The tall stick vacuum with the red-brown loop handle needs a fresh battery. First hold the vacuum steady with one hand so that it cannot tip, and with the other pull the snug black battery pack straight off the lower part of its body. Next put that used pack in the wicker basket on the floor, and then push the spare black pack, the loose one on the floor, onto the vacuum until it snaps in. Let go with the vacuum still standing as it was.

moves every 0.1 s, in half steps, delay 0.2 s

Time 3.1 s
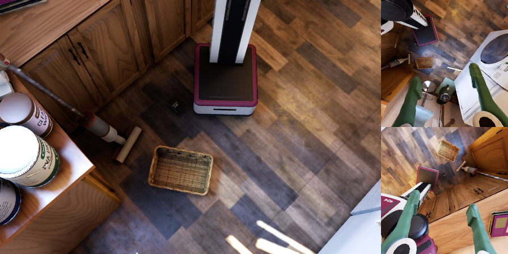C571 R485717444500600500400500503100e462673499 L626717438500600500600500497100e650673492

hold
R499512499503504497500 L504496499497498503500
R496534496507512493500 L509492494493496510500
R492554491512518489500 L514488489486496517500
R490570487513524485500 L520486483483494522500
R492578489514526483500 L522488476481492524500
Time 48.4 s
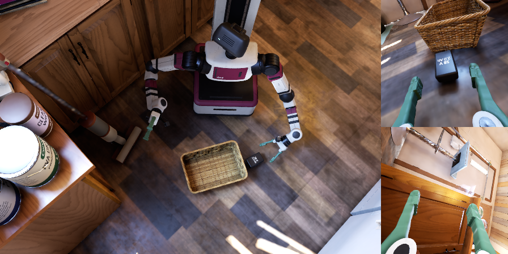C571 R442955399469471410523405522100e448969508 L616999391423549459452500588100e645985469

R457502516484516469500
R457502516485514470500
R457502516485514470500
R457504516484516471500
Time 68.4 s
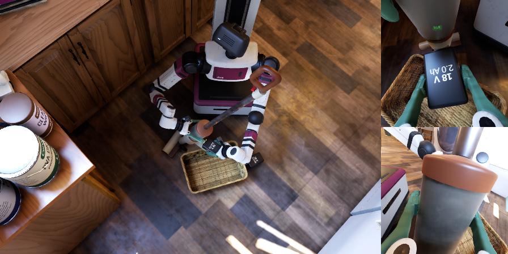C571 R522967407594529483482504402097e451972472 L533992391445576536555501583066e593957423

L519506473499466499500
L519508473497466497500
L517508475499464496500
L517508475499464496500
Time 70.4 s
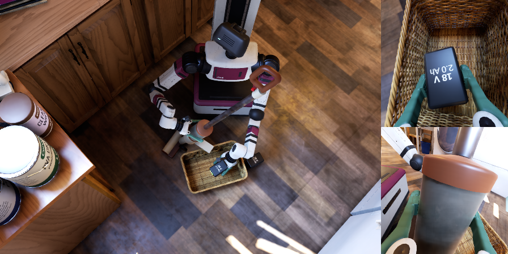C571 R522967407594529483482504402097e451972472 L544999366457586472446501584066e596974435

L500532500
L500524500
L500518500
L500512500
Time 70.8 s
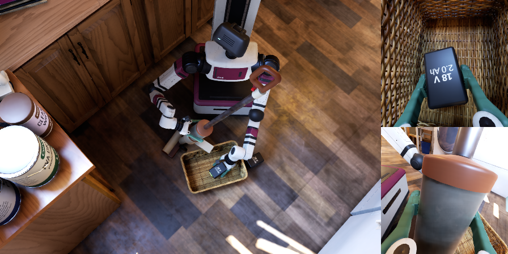C571 R522967407594529483482504402097e451972472 L544999366458586471446501584066e596973434

hold
hold
hold
hold
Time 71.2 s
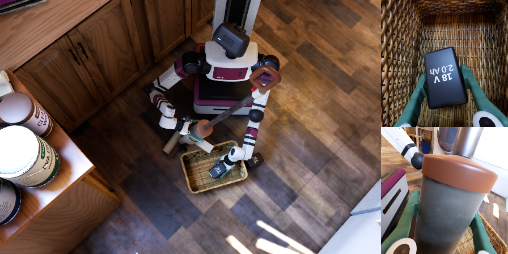C571 R522967407594529483482504402097e451972472 L544999366457586471446501584066e595972433

L500502500500500500519
hold
hold
hold
hold
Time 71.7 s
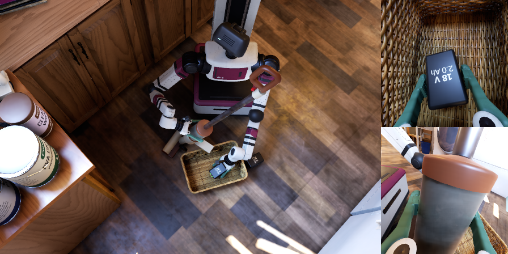C571 R522967407594529483482504402097e451972472 L544999366457586471446501584075e595972433

hold
L501496501
L500486500
L500468500
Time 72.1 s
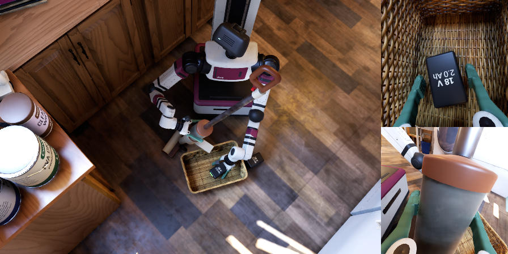C571 R522967407594529484482504402097e451972472 L544999366457586471446501584085e595972433

L500450500
L500432500
L500412500
L521414502500502500515
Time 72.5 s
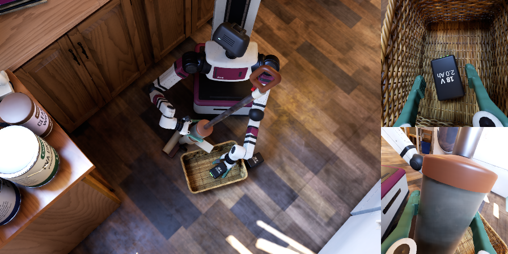C571 R522967407594529484482504402097e451972472 L544999366457586471446501584085e596975435

L555438502501504501500
L582464504503506506500
L596480507501508507500
L602492513500508506500
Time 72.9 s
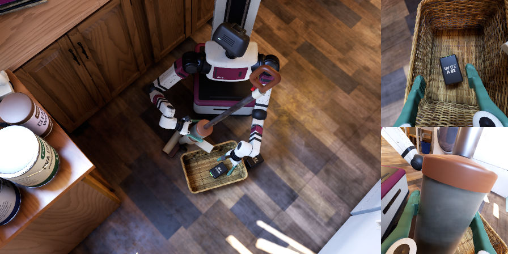C571 R522967407594529483482504402097e451972472 L555999367455585472447500585092e605976436

L603498520499508504500
L603504526497506506500
L600510531497504508500
L594524537497502508500
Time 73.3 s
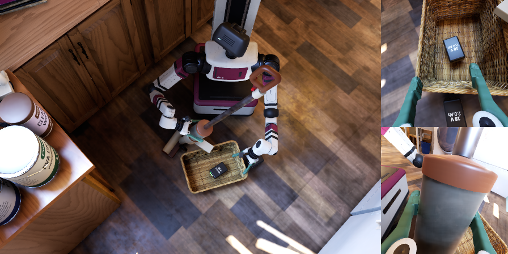C571 R522967407594529484482504402097e451972472 L578999371450582473452500588100e623979441

L586544542498502507500
L578554544498500507500
L578558544497498506500
L571552542496498504500
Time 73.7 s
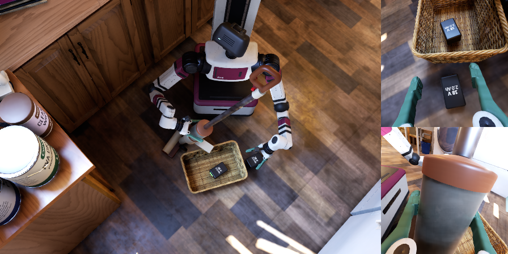C571 R522967407594529483482504402097e451972472 L597999380445578472453499588100e638982454

L557542536496498501500
L536528523
L515514510
L504504501
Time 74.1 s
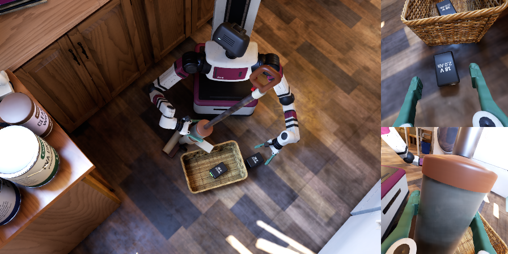C571 R522967407594529483482504402097e451972472 L610999388444576469452500588100e645983464

hold
hold
L493520496
L486540491
L480548488
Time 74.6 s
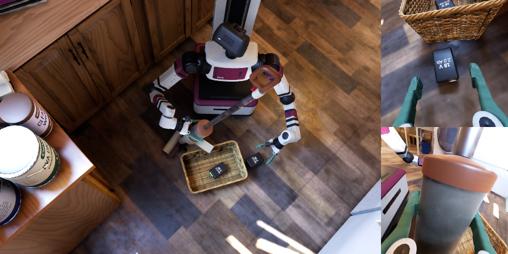C571 R522967407594529484482504402097e451972472 L610999388444577469452500588100e644983464

L478546485
L478538485
L480528491
L485522493
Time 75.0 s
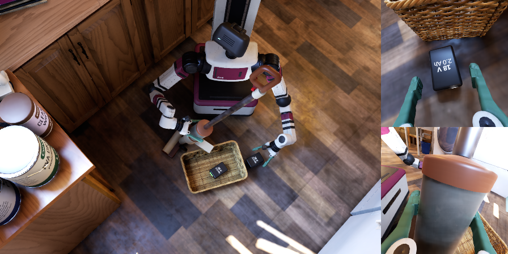C571 R522967407594529484482504402097e451972472 L605999385443576469452500588100e637985460

L489518494500500500500
L492512494
L493508496
hold
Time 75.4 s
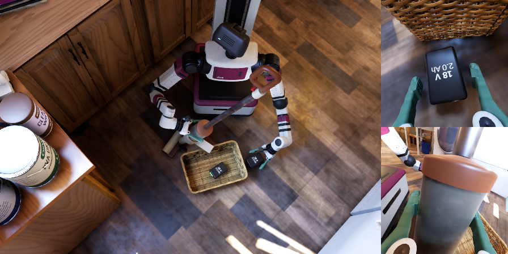C571 R522967407594529484482504402097e451972472 L602999383443576469452500588100e634986458

L500502500
L500502500500500500460
L500502500500500500460
L500500500500500500460
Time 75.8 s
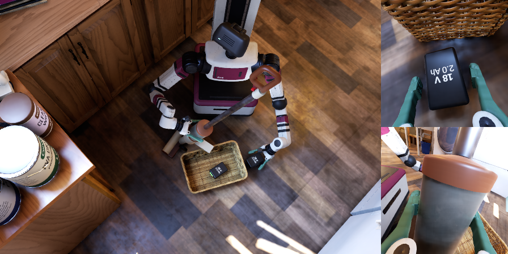C571 R522967407594529484482504402097e451972472 L601999383443576469452500588100e634986458

hold
L501502501501500499460
L501502501501500499460
L500500500500500500460
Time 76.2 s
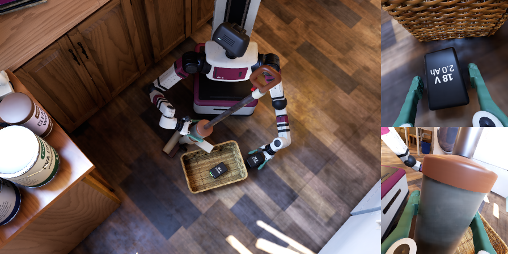C571 R522967407594529484482504402097e451972472 L601999383443576469452500588087e634986458

L500500500500500500460
L501500499500500500490
L501500499500500500490
L500500500500500500490
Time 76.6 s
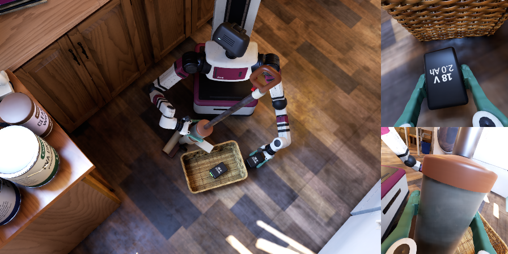C571 R522967407594529484482504402097e451972472 L601999383443576469452500588067e634986458

hold
hold
hold
hold
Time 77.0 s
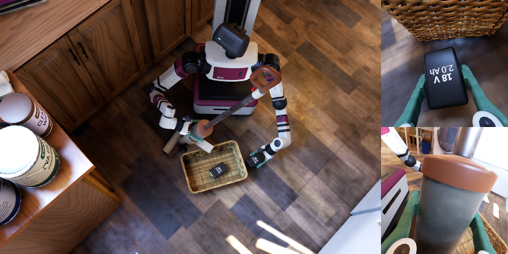C571 R522967407594529484482504402097e451972472 L601999383443576469452500588066e634986458

hold
L500474500
L500444500
L497418497500508503500
L490404496500516506500
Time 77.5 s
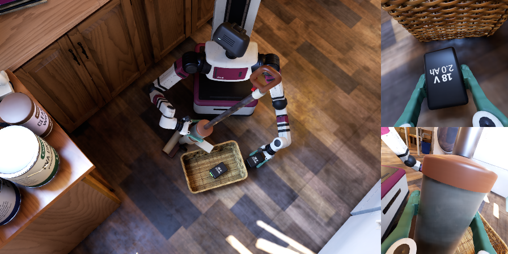C571 R522967407594529484482504402097e451972472 L601999383443577469452500588066e636986459

L483398491500526508500
L475402491500532511500
L462412492498534510500
L446426493497536508500
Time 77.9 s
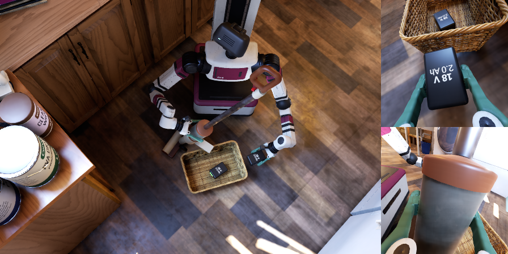C571 R522967407594529484482504402097e451972472 L599999382436574478465499594066e639980452

L428444495497536508500
L414458497497536506500
L405470500497536503500
L401476504497534500500
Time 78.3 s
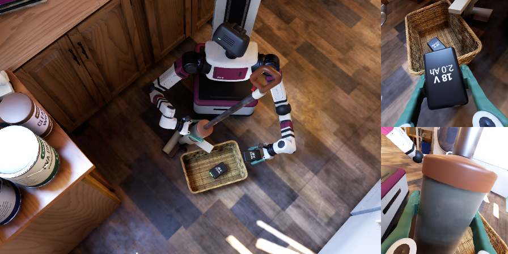C571 R522967407594529484482504402097e451972472 L585999381428569495492499600066e631975440

L404476510499534499500
L406474513499536496500
L411474514499534496500
L413474517499534496500
